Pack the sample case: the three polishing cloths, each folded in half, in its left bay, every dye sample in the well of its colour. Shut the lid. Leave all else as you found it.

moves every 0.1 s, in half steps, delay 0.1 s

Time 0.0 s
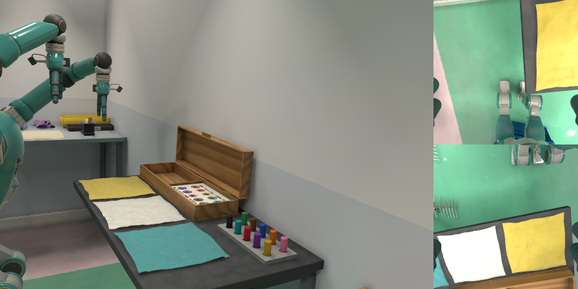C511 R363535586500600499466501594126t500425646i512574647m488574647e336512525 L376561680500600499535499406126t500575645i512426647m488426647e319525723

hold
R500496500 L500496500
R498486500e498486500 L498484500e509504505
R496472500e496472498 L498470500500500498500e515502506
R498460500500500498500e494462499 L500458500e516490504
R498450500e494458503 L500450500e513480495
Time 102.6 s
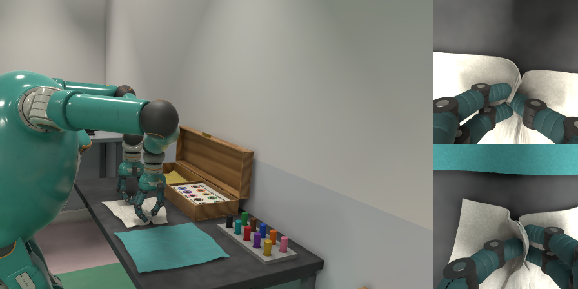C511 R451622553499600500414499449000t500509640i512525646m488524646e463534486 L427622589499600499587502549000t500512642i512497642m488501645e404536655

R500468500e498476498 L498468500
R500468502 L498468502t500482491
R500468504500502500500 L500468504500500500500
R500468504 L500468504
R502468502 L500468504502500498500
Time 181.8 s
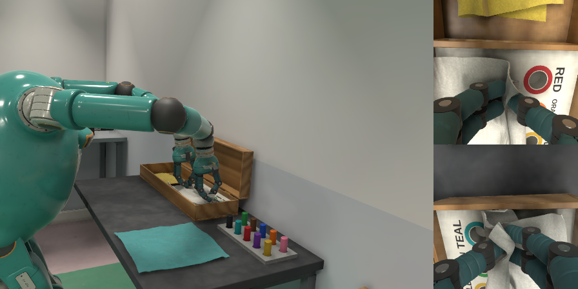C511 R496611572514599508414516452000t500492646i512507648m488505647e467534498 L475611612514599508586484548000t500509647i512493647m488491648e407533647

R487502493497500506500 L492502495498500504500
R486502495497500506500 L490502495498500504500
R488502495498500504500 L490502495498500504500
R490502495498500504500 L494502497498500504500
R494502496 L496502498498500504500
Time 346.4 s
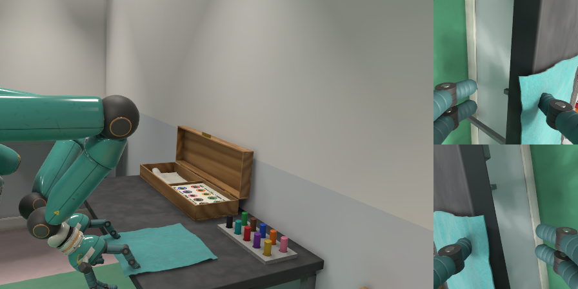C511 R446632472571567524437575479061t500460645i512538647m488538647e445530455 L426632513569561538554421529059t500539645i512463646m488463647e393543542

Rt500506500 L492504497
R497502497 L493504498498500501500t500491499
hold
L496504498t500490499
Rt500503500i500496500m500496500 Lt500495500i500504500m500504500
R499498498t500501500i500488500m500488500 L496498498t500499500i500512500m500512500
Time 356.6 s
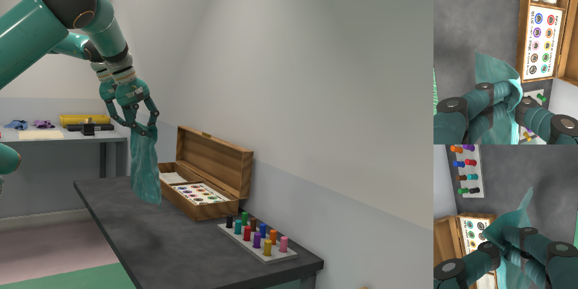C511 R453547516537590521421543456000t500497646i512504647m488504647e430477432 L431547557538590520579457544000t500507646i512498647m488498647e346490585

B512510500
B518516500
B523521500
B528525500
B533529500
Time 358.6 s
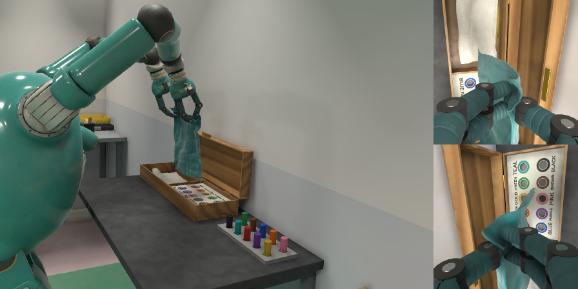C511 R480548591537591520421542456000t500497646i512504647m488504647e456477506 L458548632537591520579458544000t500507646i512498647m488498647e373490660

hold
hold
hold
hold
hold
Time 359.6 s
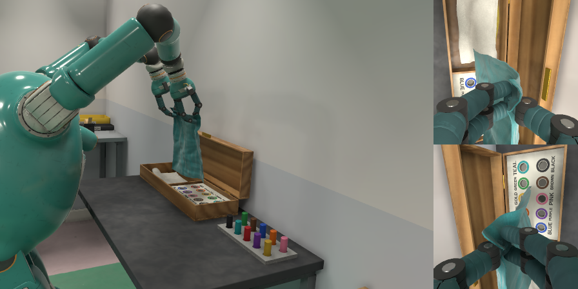C511 R480547590537591520421543456000t500497646i512504647m488504647e456477505 L458547631538590520579457543000t500507646i512498647m488498647e373490659

hold
hold
hold
hold
hold
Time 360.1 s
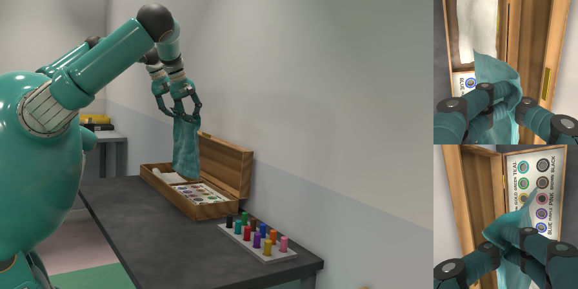C511 R480547590537590520421543456000t500497646i512504647m488504647e456477505 L458547631538590520579457543000t500507646i512498647m488498647e373490659

hold
hold
hold
hold
hold
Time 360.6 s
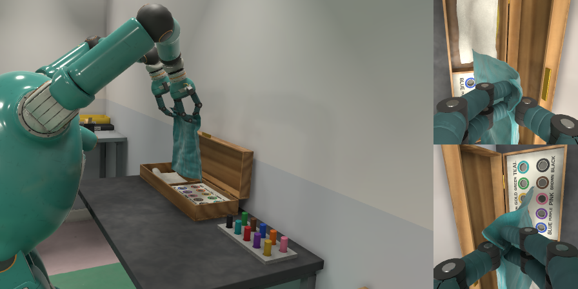C511 R480547590537590520421543456000t500497646i512504647m488504647e456477505 L458547631538590520579457543000t500507646i512498647m488498647e373490659

hold
hold
hold
hold
hold
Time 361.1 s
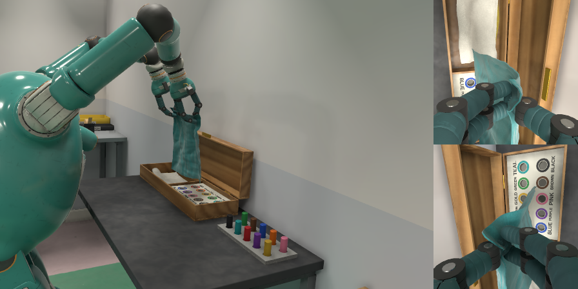C511 R480547590537590520421543456000t500497646i512504647m488504647e456477505 L458547631538590520579457543000t500507646i512498647m488498647e373490659

hold
hold
hold
hold
hold
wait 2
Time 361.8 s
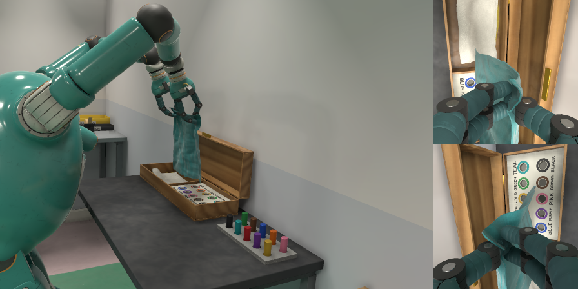C511 R480547590537590520421543456000t500497646i512504647m488504647e456477505 L458547631538590520579457543000t500507646i512498647m488498647e373490659

R500500506 L500500506
R498500513 L498500513
R494500521 L494500521
R492502528 L494500529
R490502538 L493500538
R490502543 L492500542
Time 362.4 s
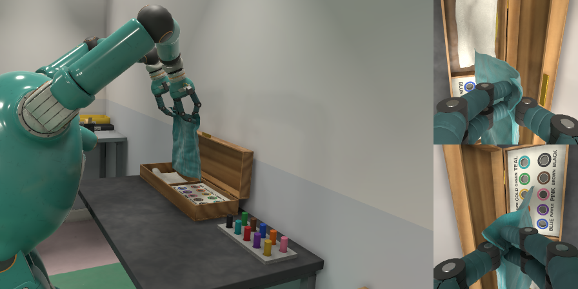C511 R479548595537591520421543456000t500497646i512504647m488504647e455478512 L457547636538590520579457543000t500507646i512498647m488498647e370492662

R490500546 L490500546
R489502545 L491500545
R490502543 L491500545
R491502545 L491500545
R491502545 L491500545
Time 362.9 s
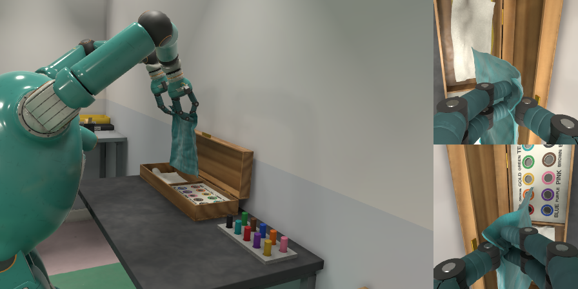C511 R476548607537591520421543456000t500497646i512504647m488504647e453480523 L454548648538590520579457543000t500507646i512498647m488498647e363495666

R491504545 L491502545
R491504545 L493500543
R491504545 L494500545501498502500e484502506
R490504546 L493502546e486502505
R490506549 L492504549500500500500e478506508
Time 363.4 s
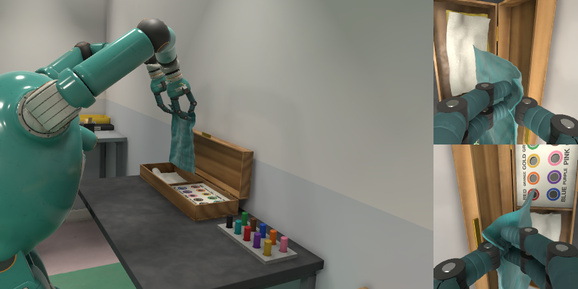C511 R474549619538590520421543456000t500497646i512504647m488504647e450484535 L452548661537591521579458544000t500507646i512498647m488498647e358496669

R489510552 L491508553
R489508555 L491506553
R491512550 L491510550
R493514543 L494512545
R496516535 L498514537
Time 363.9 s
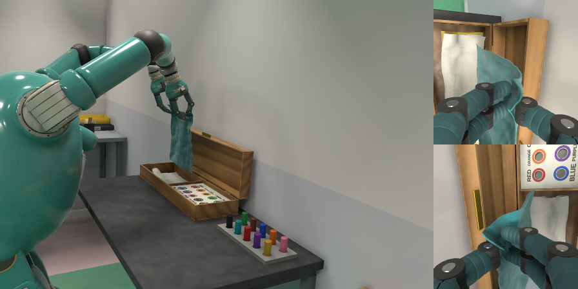C511 R471552633538590520421543456000t500497646i512504647m488504647e444492548 L449550674537591520579458544000t500507646i512498647m488498647e354500671

R500518527 L500516527
R505526517501500502500 L503524519
R508534512 L508532512
R508536509 L509536508
R505536506 L508536506
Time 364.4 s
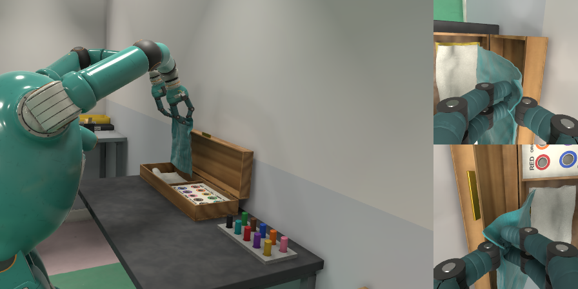C511 R472559639537591520420542456000t500497646i512503647m488504647e444498553 L450556680537591521579458544000t500507646i512498647m488498647e354503672

R505526503 L505526503
R504518502 L503518503
R503508500 L503508500
R500504500 L500504500
hold
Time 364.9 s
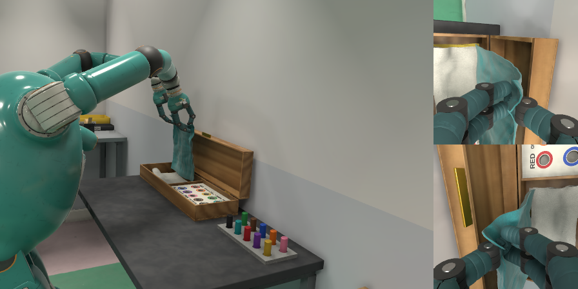C511 R473564640537591521421542456000t500497646i512503647m488504647e444501554 L451562681537591521579458544000t500507646i512498647m488498647e355504673

hold
hold
hold
hold
hold
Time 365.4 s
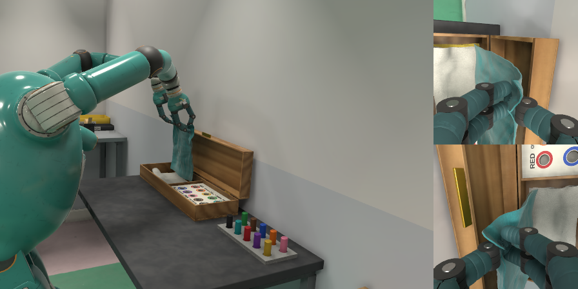C511 R473564640537591521421542456000t500497646i512503647m488504647e444501554 L451562681537591521579458544000t500507646i512498647m488498647e355504673

hold
hold
hold
R500502500 L500502500
R500506500 L499506498
R499512498 L497512497
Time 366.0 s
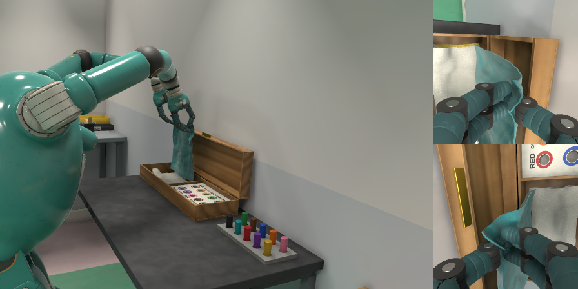C511 R473564640537591521421542456000t500497646i512503647m488504647e444501554 L451562681537591521579458544000t500507646i512498647m488498647e355504673

R499516498 L496516498
R495518497 L492518497
R490520495 L489518494
R488518492498500501500 L486518491498500501500
R486518491 L485516492
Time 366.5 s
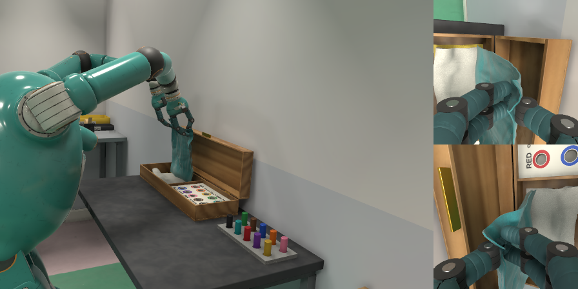C511 R471569639537591521421542456000t500497646i512503647m488504647e445501553 L449567680537591521579458544000t500507646i512498647m488498647e354506674

R484516490498500504500 L482516492497500503500e494496500
R484514490498500504500e499494498 L482516492498500504500
R484516490498500504500 L484514490498500504500
R482516492498500504500 L484516490498500504500
R485518492497500505500 L484518490497500505500
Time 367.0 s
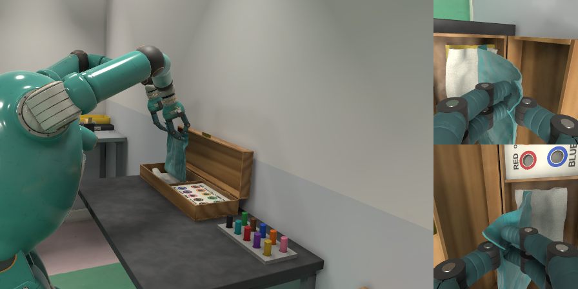C511 R467573636534592519419539456000t500497646i512503647m488504647e445500553 L445571677534592519581461545000t500507646i512498647m488498647e351505674

R485516492 L485516492497500505500
R485518492497500505500 L485516492
R485516492 L485516492498500504500
R485518492497500505500 L485518492497500505500
R485518492 L485518492497500505500
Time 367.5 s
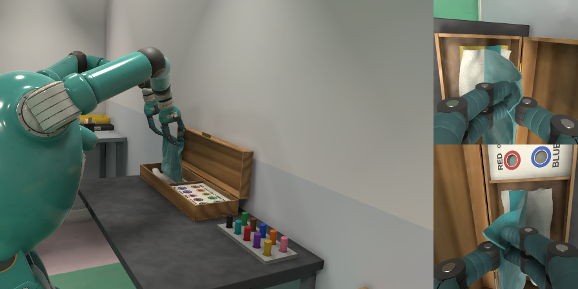C511 R462578634530594517418535455000t500497646i512503647m488504647e446501553 L440575675530594517582465545000t500507646i512498647m488498647e350506674

R485518492497500505500 L483518493498500504500
R485516492497500505500 L485516492498500504500
R485518492497500505500 L484516490497500505500
R485518492497500505500 L485518492495500507500
R485518492495500507500 L485518492495500507500
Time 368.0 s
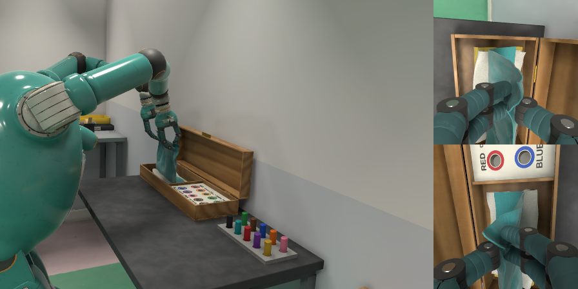C511 R458583632526595514416530454000t500497646i512503646m488504647e447503553 L436580673526595515584470546000t500507646i512498647m488498647e349508675

R486518493497500508500 L485518492497500508500
R488518492497500508500 L485518492495500510500
R486516491494500508500 L488518492494500508500
R486516491494500508500 L486518493495500507500
R486518493497500508500 L485518492497500508500
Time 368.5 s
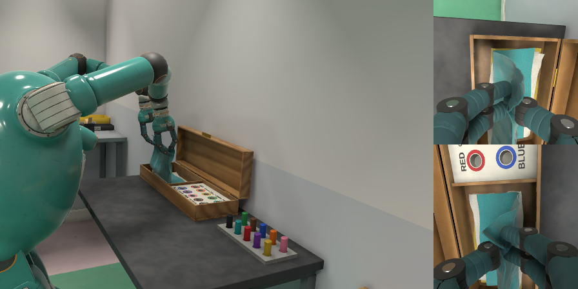C511 R454588629519598510415521453000t500497646i512503646m488504647e448506553 L432585671519598510585478547000t500507646i512498647m488498647e350509675

R486518493497500508500 L485518492497500508500
R486518493497500508500 L485518492497500508500
R486518493495500510500 L485516492495500510500
R486518491495500510500 L486516493495500510500
R488516492495500507500 L489514494494500508500
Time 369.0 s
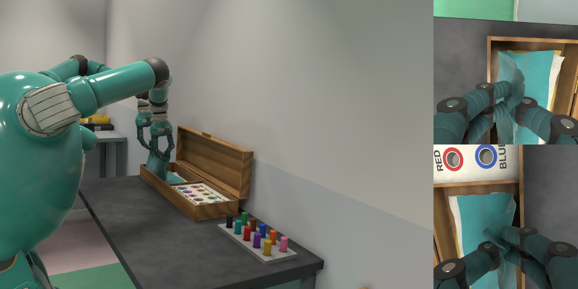C511 R450593627511599506413513452000t500497646i512503646m488504647e450510553 L428590668511599506587487548000t500507646i512498647m488499646e351510675

R490512495495500507500 L489512494495500507500
R493508498497500505500 L492510497497500505500
R495506497498500504500 L495508497
R497504497
hold
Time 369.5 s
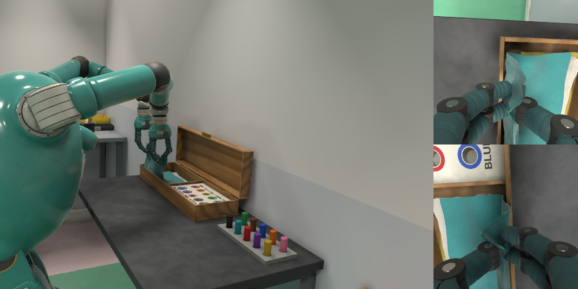C511 R448595626506600504413507452000t500497646i512503646m488504647e450512554 L425593667506600503587493548000t500507646i512498647m488499646e352511676

hold
hold
R501502502 L503502503498500501500
R505506503498500501500 L505506503
R507512505 L508512503500500503500
R511516506498500504500 L511516506498500504500
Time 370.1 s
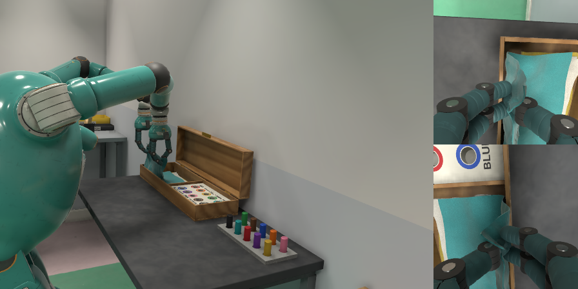C511 R449596626506600503413506452000t500497646i512503646m488504647e450514554 L426594667506600503587494548000t500507646i512498647m488499646e354512675

R515522508497500505500 L514520509497500505500
R516524510497500505500 L516522510497500505500
R516524512498500504500 L518524511498500504500
R518522511498500504500 L519524513498500504500
R518524511497500505500 L521524511497500505500e534510494
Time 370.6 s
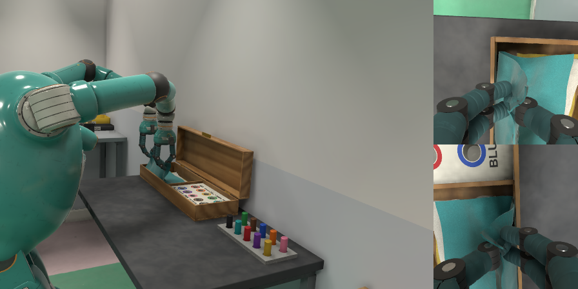C511 R453602629501600501412501452000t500497646i512503646m488504647e449522558 L430599670501600501587499548000t500507646i512498647m488499646e361516675

R519524513497500505500 L521522511497500505500
R519524513i500481490 L521522511
R521518511 L519520513
R521520511 L519520513
R521520511502500499500 L519520510502500499500
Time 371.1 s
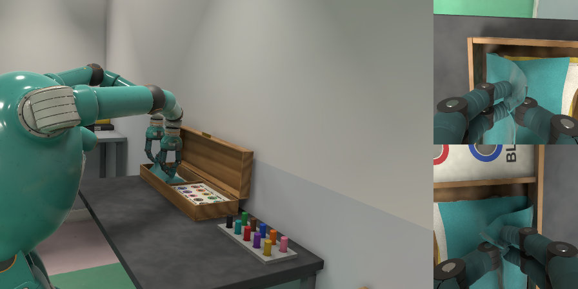C511 R458608632498600499412498452000t500497646i512503646m488504647e445532562 L436605673498600499587502548000t500507646i512498647m488499646e368519674

R518518511503500497500 L519518510
R516514510502500496500 L516514510502500496500
R509510508 L511510506
R507506505 L507506505
hold
